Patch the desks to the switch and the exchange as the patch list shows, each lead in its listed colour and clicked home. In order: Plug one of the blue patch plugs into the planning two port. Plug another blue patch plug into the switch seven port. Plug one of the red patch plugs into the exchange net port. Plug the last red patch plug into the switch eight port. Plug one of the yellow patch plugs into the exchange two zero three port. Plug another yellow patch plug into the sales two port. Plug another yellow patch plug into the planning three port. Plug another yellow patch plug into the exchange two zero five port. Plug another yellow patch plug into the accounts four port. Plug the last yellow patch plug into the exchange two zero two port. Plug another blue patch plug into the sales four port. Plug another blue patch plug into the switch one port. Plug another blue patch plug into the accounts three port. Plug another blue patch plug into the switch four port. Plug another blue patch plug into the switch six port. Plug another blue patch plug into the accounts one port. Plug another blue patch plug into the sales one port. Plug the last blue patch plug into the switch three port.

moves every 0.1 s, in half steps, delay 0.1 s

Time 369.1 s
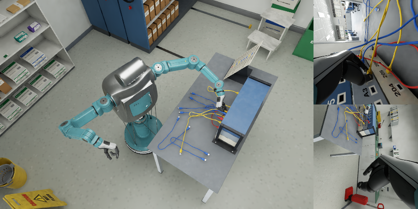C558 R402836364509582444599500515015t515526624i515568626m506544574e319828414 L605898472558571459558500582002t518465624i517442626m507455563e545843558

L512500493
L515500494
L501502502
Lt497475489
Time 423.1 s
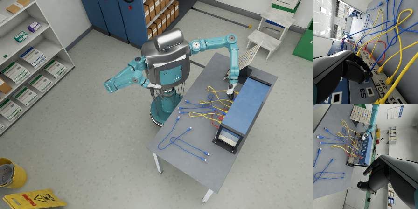C558 R477821459520576438596500529015t516526624i515568625m506543574e389821495 L625897502537588471560501580000t520458624i521442625m506455563e627835603

L504502500t496504499i496502498m500501507
Lt495514501i495492500m500500508
Lt496516501i497490501m500500506
L500498500t496515501i497489501m500500505
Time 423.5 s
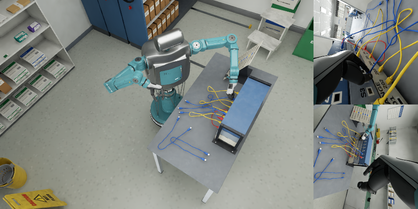C558 R478821459519576438596500529015t516526624i515568625m506543574e389821495 L626898502538588471560501580007t516468624i516437625m506456571e626835603

L482488513t499507500i498492500
L461474529t500501500i499498500m500500502
L448462539i500501500m500500501
L443452542
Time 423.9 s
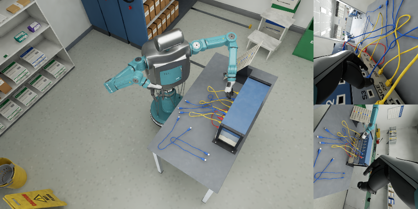C558 R478821459519576438596500529015t516526624i515568625m506543574e389821495 L619893507538588471559501580016t515475624i515431625m506456574e625832608

L443442545e487480549
L449430543e484488548
L470418531e486492536
L496408516e491492521
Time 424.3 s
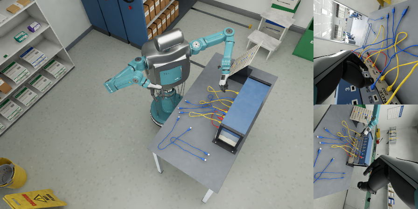C558 R478821459519576438596500530015t516526624i515568625m506543574e389821495 L609878516538587470559501581015t515474624i515432625m506456574e622829618

L515402505
L525400499
L527404498
L527412498
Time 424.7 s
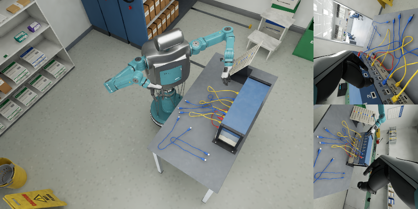C558 R478821459519576438596500529015t516526624i515568625m506543574e389821496 L613857516538588471560501580015t515474624i515432625m506456574e622828617

L522422499
L520430498
L518438499500500500500
L513450499
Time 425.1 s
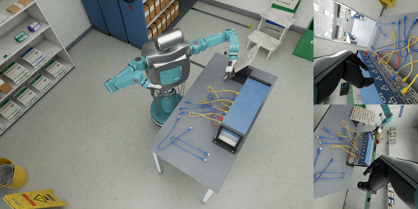C558 R478821459519576438596500529015t516526624i515568625m506543574e389821496 L617842516538588470560501580015t515474624i515432625m506456574e624828612

L509470499
hold
hold
hold
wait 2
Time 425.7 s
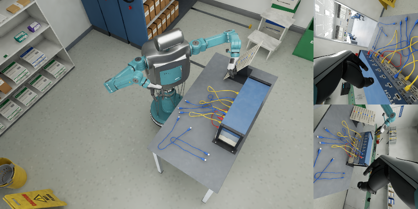C558 R478821459519576438596500529015t516526624i515568625m506543574e389821496 L619838516538588470560501580015t515474624i515432625m506456574e625828610

L500502500
hold
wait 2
B500500502
B501498507
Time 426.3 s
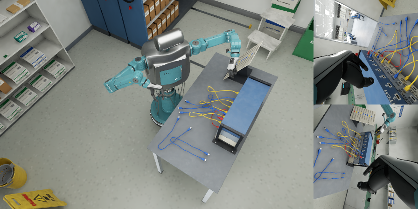C558 R478821459520576438595500530015t516526624i515568625m506543574e389821495 L619838516538588471560501580015t515474624i515432625m506456574e625828611

B501496515
L499500498 B502494523
B503493530
B504491537
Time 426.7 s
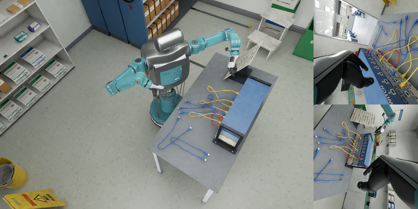C558 R484821457524576439593500536015t516526624i515568625m506543574e393821487 L621838524540588473554501584015t515474624i515432625m506456574e621828618

B505489544
B505487551
B506486556
B507485562
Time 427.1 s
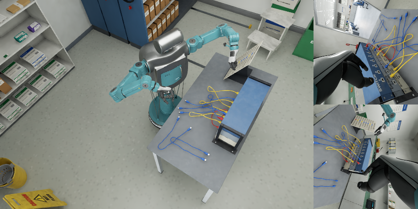C558 R500821454533576444587500550015t516526624i515568625m506543574e405821470 L625838540543588479541501591015t515474624i515432625m506456574e610828634

B507484567
B508482571
B508481574
B508481577
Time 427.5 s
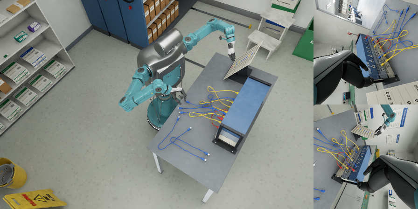C558 R522821453544576452574500567015t516526624i515568625m506543574e427821448 L626838565547588489520501598015t515474624i515432625m506456574e591828653

B509481579
B509481580
B509480581
B509480581
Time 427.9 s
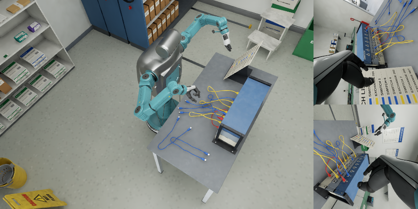C558 R548821459554576464555500584015t516526624i515568625m506543574e456821430 L620838592548588501495501600015t515474624i515432625m506456574e565828669

B509480581
B509481579
B509481576
B508482573
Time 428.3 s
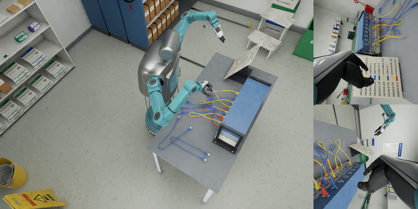C558 R571821470561576479533500594015t516526624i515568625m506543574e489821420 L608838617546588513471501596015t515474624i515432625m506456574e536828678

B507483569
B507484565
B507485560
B506487554
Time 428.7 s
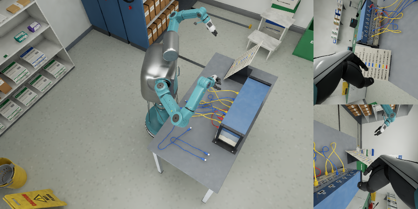C558 R587821483565576492513500599015t516526624i515568625m506543574e517821418 L594838635543588522452501588015t515474624i515432625m506456574e511828680

B505488548
B504490542
B503492535
B503493528
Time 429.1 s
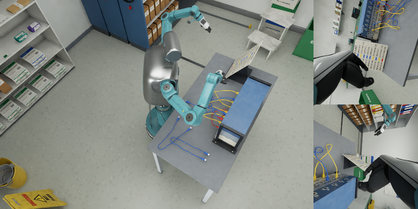C558 R596821494565576500500500600015t516526624i515568625m506543574e535821420 L583838645539588527441501581015t515474624i515432625m506456574e495828679

B502495520
B501497512
hold
hold
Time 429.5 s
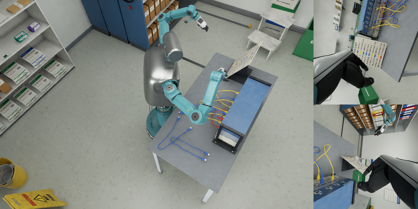C558 R598821497565576503496500600015t516526624i515568625m506543574e541821421 L579838648538588529438501578015t515474624i515432625m506456574e489828678

hold
hold
hold
R488516503500494500500
R476532507500488500500
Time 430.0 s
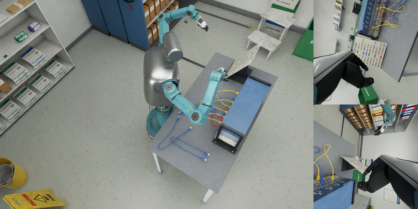C558 R597822498565576504494500600015t516526624i515568625m506543574e540822420 L579838648538588529438501578015t515474624i515432625m506456574e490828678

R472536507500480500500
R472536507501470502500
R471540505501464502500
R471542505498462501500
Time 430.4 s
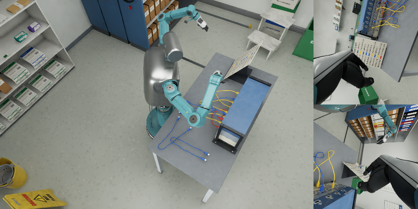C558 R591830500563576517475499597015t516526624i515568625m506543574e536827417 L579838648538588529438501578015t515474624i515432625m506456574e490828678

R469544506498462501500
R467546507499462503500
R467548507499462503500
R466548508500462500500
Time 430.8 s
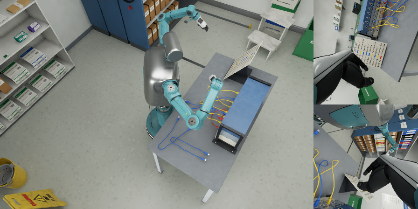C558 R584840502555577533449500586015t516526624i515568625m506543574e534832416 L579838648538588529438501578015t515474624i515432625m506456574e490828678

R466546508500462500500
R467546507498462501500e500512500
R468546509498462501500
R470546508499462503500
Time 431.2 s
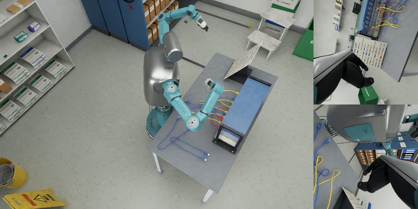C558 R576850504544577547427500569015t516526624i515568625m506543574e534835416 L579838648538588529438501578015t515474624i515432625m506456574e490828678

R470546508499460503500
R470544508498462501500
R471544510498462501500
R471544510498462501500
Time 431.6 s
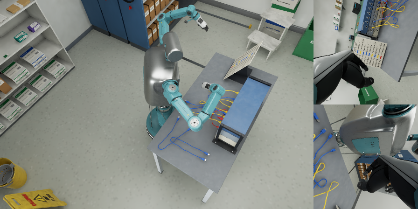C558 R569859506528577557411500545015t516526624i515568625m506543574e537840418 L579838648538588529438501578015t515474624i515432625m506456574e490828678

R471542510498462501500
R471542510498462501500
R471542510497462499500
R471544510497462499500e525516523
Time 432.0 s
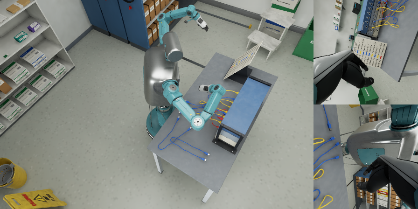C558 R563868508511578562402500518015t516526624i515568625m506543574e542845422 L579838648538588529438501578015t515474624i515432625m506456574e490828678

R471542510498462501500
R471542510498462501500
R471544510498462501500
R472544511499462498500
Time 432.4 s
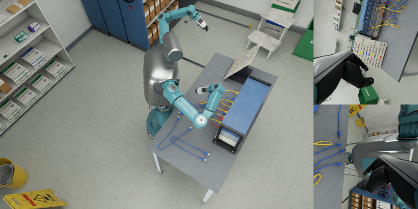C558 R556877511494578562400500490015t516526624i515568625m506543574e547849428 L579838648538588529438501578015t515474624i515432625m506456574e489828678

R470546512499462498500
R468546512499462498500
R468546512498462501500
R470546512498462501500e525522539
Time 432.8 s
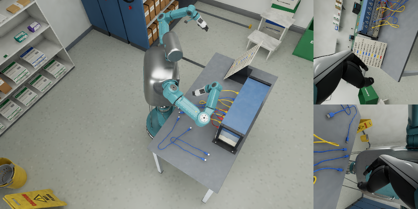C558 R548887513477579557407500463015t516526624i515568625m506543574e552855435 L579838648538588529438501578015t515474624i515432625m506456574e489828678

R472546511499462498500
R472546511499462498500
R472548511499462498500
R475550512497462499500
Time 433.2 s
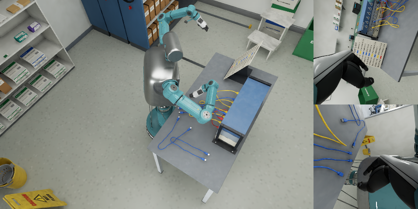C558 R542897515462579548421500438015t516526624i515568625m506543574e556861444 L579838648538588529438501578015t515474624i515432625m506456574e490828678

R478550510499464498500
R480548509499466498500e517512541
R482548508499470498500e519500537
R486548508499476498500e512506532
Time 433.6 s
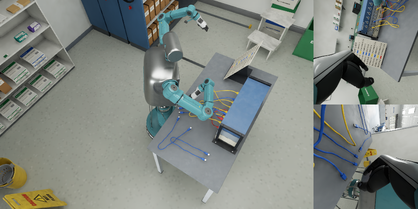C558 R537908517452580537439500420015t516526624i515568625m506543574e560864453 L579838648538588529438501578015t515474624i515432625m506456574e490828678

R490550506500486500500e500518521
R492550502e494520510
R496532500e495514503
hold
